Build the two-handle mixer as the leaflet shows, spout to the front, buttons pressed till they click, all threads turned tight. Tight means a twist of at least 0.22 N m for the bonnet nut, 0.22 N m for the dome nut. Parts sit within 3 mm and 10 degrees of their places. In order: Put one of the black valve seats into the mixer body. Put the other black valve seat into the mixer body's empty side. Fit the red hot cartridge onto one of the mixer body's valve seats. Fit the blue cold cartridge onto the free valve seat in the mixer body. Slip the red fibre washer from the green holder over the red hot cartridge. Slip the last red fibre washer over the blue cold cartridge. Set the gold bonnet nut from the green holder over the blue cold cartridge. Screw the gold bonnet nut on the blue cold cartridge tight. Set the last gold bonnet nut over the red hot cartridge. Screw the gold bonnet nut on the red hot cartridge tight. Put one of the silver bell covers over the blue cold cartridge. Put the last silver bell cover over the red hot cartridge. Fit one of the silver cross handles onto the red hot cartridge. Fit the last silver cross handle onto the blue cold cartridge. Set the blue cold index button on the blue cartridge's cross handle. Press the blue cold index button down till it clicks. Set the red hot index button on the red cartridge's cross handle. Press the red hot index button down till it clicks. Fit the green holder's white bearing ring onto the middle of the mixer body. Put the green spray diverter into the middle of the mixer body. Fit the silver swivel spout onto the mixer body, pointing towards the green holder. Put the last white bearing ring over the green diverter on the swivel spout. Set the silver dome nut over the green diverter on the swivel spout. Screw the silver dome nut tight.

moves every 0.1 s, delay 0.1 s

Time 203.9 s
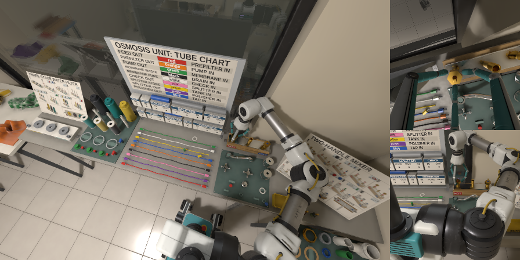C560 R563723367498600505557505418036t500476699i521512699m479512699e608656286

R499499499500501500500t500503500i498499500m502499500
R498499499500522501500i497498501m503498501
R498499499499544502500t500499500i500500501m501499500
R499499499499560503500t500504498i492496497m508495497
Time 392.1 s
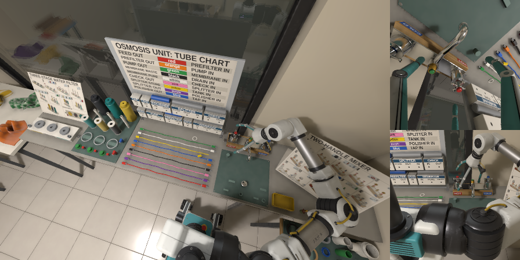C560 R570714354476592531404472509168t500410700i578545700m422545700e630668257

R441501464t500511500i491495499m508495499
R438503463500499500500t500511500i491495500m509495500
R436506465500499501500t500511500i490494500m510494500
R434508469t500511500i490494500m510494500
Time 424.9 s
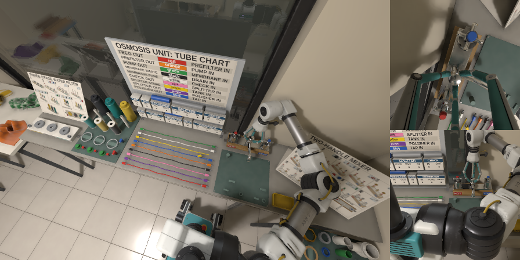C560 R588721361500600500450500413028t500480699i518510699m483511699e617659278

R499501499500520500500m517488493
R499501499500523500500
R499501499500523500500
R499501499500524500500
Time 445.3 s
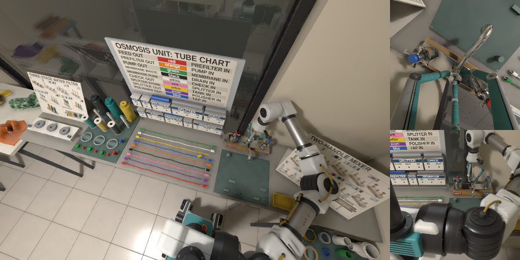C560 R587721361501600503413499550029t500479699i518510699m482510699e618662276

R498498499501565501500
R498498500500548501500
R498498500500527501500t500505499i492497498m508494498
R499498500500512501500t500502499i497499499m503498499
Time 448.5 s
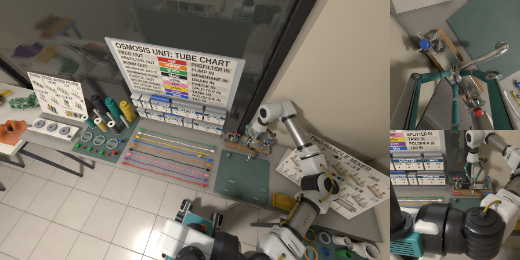C560 R587721361501600503401500514028t500480699i518510699m482511699e618662276

R498498499500569502500
R498498500500569502500e499500501
R498498500500565502500
R498498500501547501500
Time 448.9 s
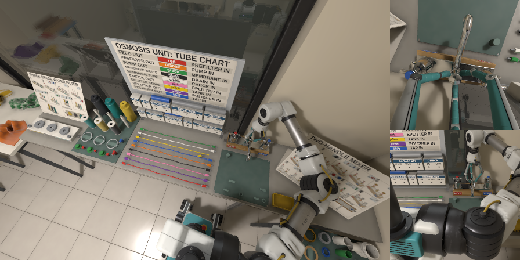C560 R587721361500600502437499578028t500480699i518510700m482511699e618662277

R498498499501527500500
hold
hold
hold
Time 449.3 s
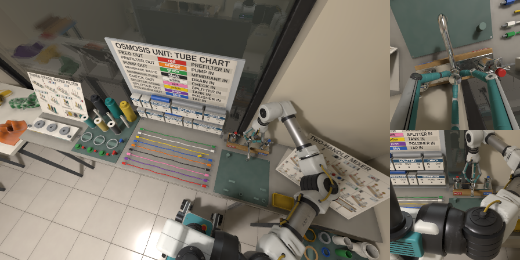C560 R587722361501600503450498587028t500480699i518510699m482511700e618662277

hold
R498498500500501500500t500507498i490495497m509494497
Rt500499500i500500501m501500500
R498498500500495500500i501500500m499500500
R499499500500485500500t500499500i501501500m499501500
R499499499500468499500t500499500i502501500m498501500
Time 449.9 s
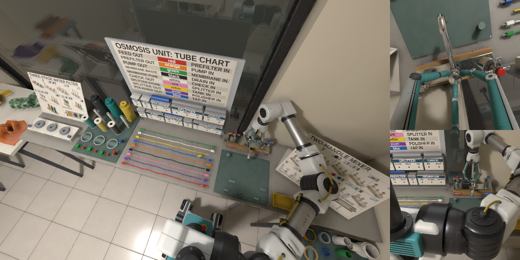C560 R587721361501600503446498584032t500477699i519511700m481511700e618662277

R499499499500453498500t500498500i502502500m498502500
R499499499500442498500t500495500i504503500m496502500
R499499499499437498500t500496500
R499499500499435498500
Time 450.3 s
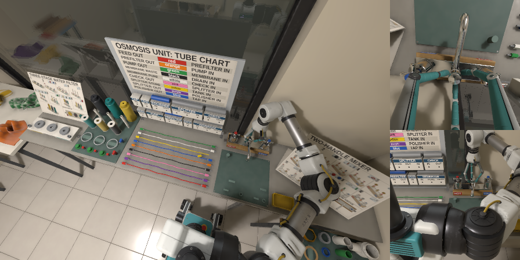C560 R587721361501600503413499549039t500474700i522513700m478513700e618661277

R499499500499435498500
R498499500500435498500
R498499499500434498500
R499499499500434498500
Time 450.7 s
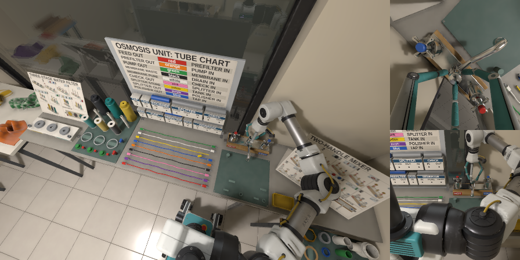C560 R587722361501600503405502470042t500473699i524514700m477514700e618661277

R499498499499434498500
R499498499499435498500
R499498499499438498500
R499499499500455499500
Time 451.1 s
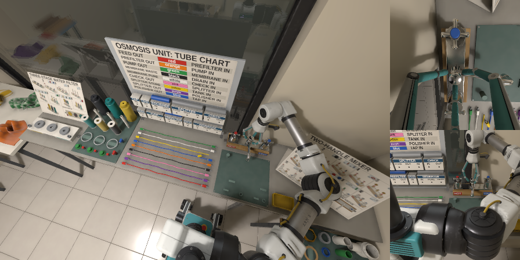C560 R587721361501600503442503419042t500473699i524514700m477514700e618660276

hold
R499499499500490500500
Rt500503500i497498500m503498500
Rt500508500i492495500m505497500
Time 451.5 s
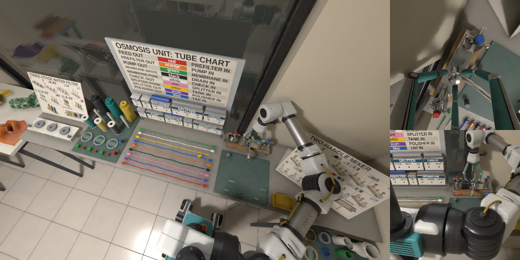C560 R587722361501600503470503405041t500473699i523514700m477514700e618660276

Rt500510500i495497500
Rt500505500i495497500m505497500
Rt500500499i499499499m505497499
Rt500506498i491495497m508495497
Rt500512496i485491494m513492495
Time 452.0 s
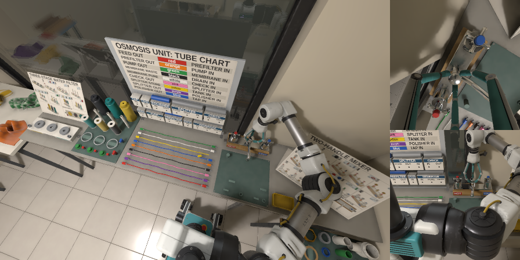C560 R587722361501600503470503405029t500479699i518510700m482510700e618660276

Ri486492495
R498498500500504500500t500511497m512493496
R498498499500522500500
R498498499500542501500
R499498499501558501500
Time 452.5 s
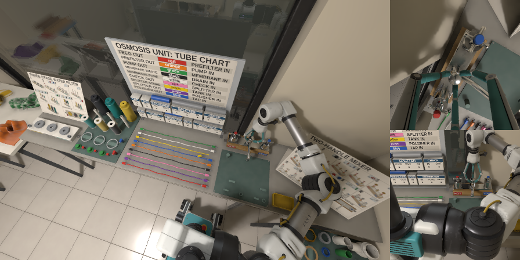C560 R587722361501600502459502409028t500480699i518510699m483511700e618660276

R499498499501565501500
R499498499501568501500i485492495m512491495
R498498499501568502500t500511497
R498498499501569502500i484492495m513490495
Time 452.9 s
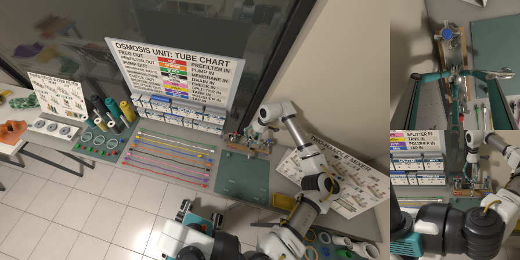C560 R588722361501600503406502467028t500480699i518510699m483511700e618661276

R498498499501569502500
R498498500501569502500t500512497
R498498500501569502500
R499498500501569502500
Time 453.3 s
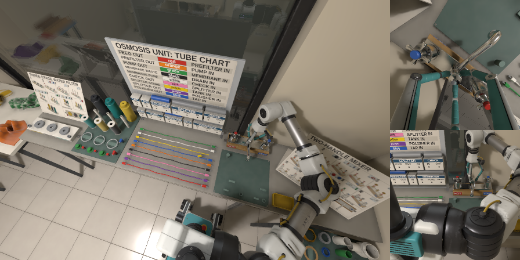C560 R587722361501600503406500533028t500480699i518510699m483511700e618662276

R499498500500565502500i483491494m514490494e499501501
R498498500500547501500
R498498500500527501500t500510497i486493496m511492496
Rt500503499i495498499m504497499
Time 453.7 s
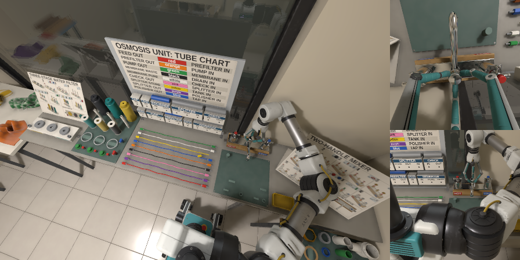C560 R587722361501600502445499584028t500480699i518510699m483511699e618662277

Rt500499500i500501500m499500500
R499498499501496500500t500499500i501501500m499501500
R499499499500486499500t500499500i502502500m498501500
R499499499500468499500t500498500m498501500
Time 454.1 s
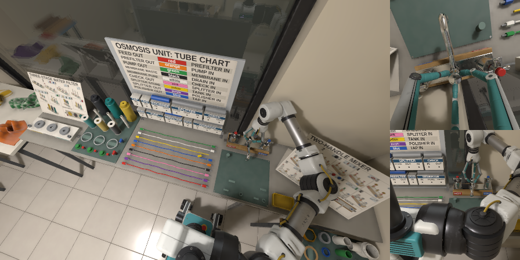C560 R587721361501600503448498585032t500478699i520511700m481511700e618662277

R499499499500452498500t500495500i504503500m496503500
R498499499500441498500m496502500
R499499499500437498500
R499499499499436498500
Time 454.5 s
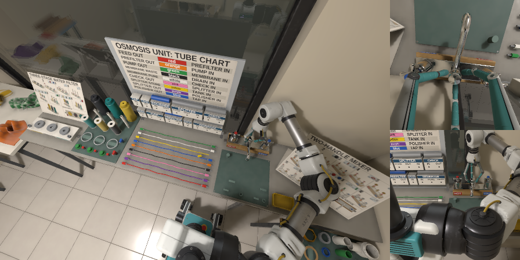C560 R587722361501600503409500541042t500473699i524514700m477514700e618662276

R499499500499435498500
R499498500499435498500
R498498500499434498500
R498499499500434498500
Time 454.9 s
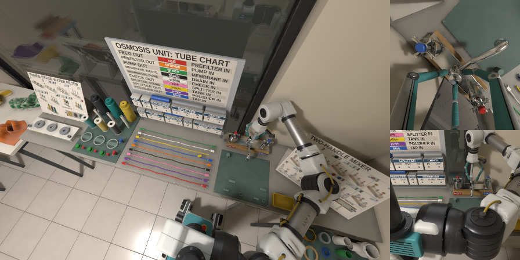C560 R588722361501600503402501479042t500473699i524514700m476514700e618661277

R498499499500434498500
R499499499500435498500
R499498499499438498500
R499498499499455499500
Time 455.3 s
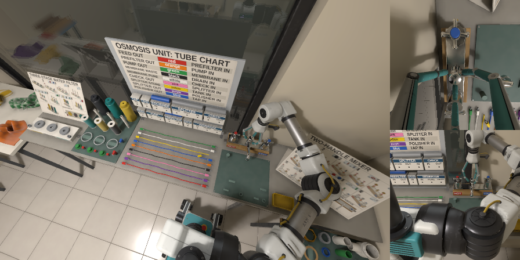C560 R587722361501600503449503414042t500473699i524514700m476514700e618660276

hold
hold
Rt500503500i497498500m503498500
Rt500508500i495497500m508495500
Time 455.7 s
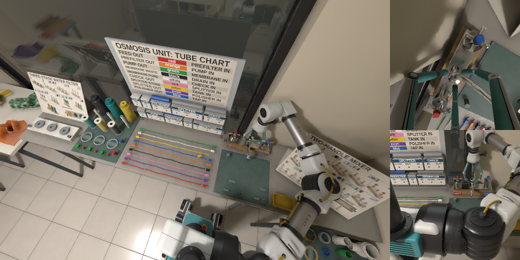C560 R587721361501600502469502405042t500473699i524514700m476514700e618660277

Rt500510500i495497500m505497500
Rt500505500i495497500m505497500
Rt500499500i495497500m500500499
Rt500505498i493496497m508495497
Rt500511496i487493495m514491495
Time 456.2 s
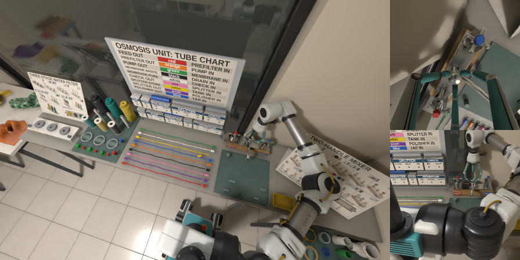C560 R587721361501600502469502405030t500479699i518511700m481511700e618660277

Rt500512496m515492495
R498499500500503500500t500511497
R498499499501521500500i489492496
R498499499501541501500i488492496m514492496
R499499499501558501500m513491496
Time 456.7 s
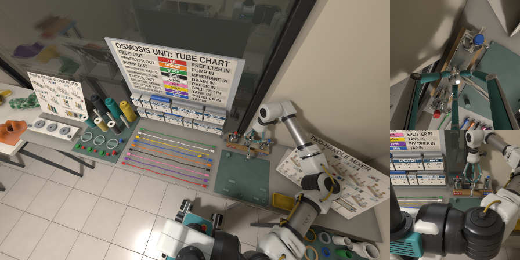C560 R587722361501600503459503409028t500480699i519509700m483512699e618660276

R499499499500565502500i485495495m511490496
R499499499500568502500
R499499499500569502500
R499498499501569501500
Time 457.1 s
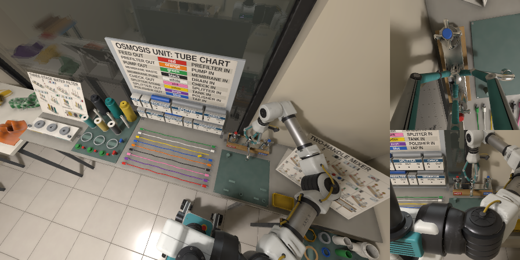C560 R587722361501600502409502458028t500480699i518510699m483511699e618661276

R498498499501569501500
R498498499501568501500
R498498500501569502500i487495496m511489496e500500500
R499498500501569502500
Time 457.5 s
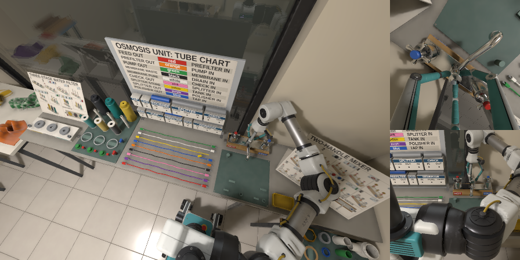C560 R587722361501600503409500542028t500480699i518510699m483511700e618662276

R499498500501565502500
R499498500500547501500
R498498499500527501500
Ri485495495m512489495
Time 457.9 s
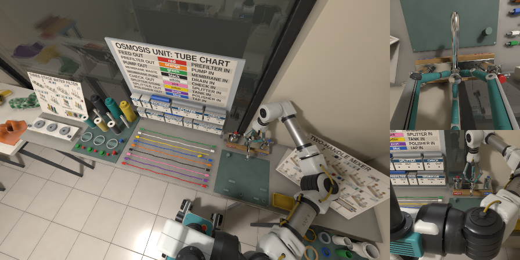C560 R587722361501600502445499584028t500480699i519509699m483510700e618662277

R498498499t500512497i483494495m513488495
Rt500514496i481494494m515487494
Ri480493493m516486493
Rt500507498i490497497m508493497
R498498500500501500500t500499500i501500500m500500501
R498499500500498500500m499501500
R498499499500492500500t500498500i501501500m499501500
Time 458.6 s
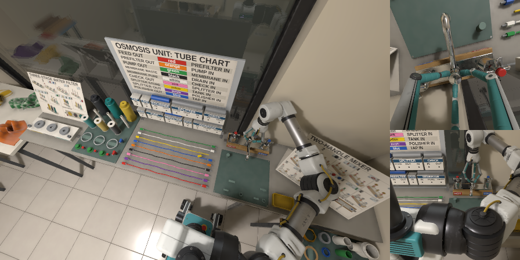C560 R587721361501600502450498586031t500478699i520510700m482511700e618662277

R499500499500478499500t500499500i502501500m498501499
R499499499500460499500t500498500i503502500m498501500
R499499499500446498500t500496500i504503500m495502500
R499499500500439498500t500496500m496502500
